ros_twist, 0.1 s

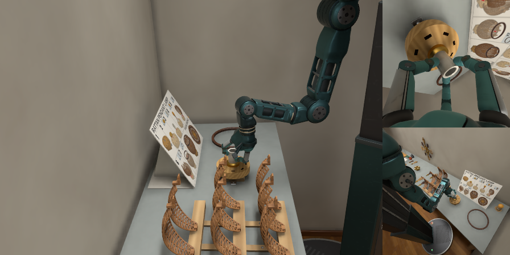R 351 228 108, 57 -16 -81, 78 -21 59, 35, tips 0 -25 150, 22 13 152, -23 13 151. Base. Camera -406 1245 855, 62 -65 -44, -74 -67 -7

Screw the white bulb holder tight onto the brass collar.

twist: {linear: {x: 0.001, y: 0.006, z: 0.000}, angular: {x: -0.05, y: -0.01, z: -2.10}}
gripper: {position: 0.020}
thumb: {thumb_x: 0.000, thumb_y: 0.000, thumb_z: 0.000}
index: {index_x: 0.000, index_y: 0.000, index_z: 0.000}
middle: {middle_x: 0.000, middle_y: 0.000, middle_z: 0.000}
cmd_vel: {linear: {x: 0.000, y: 0.000}, angular: {z: 0.00}}
